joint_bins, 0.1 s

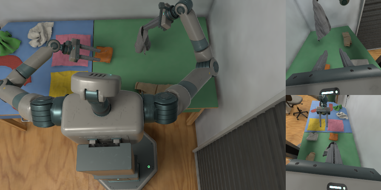R joints 48 39 -21 108 91 -98 -30, 592 -191 1203, 10 66 -74, 99 -15 -1, 2. L joints 35 49 -51 107 107 -53 -61, 526 99 1027, 1 -88 -48, -100 -1 -1, 50. Torso joints 870. Base. Camera -215 -135 2357, 34 -2 -94, -3 -100 1

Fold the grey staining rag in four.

124 127 133 133 136 132 128 0 128 128 128 128 128 128 128 100 128 128 128 128
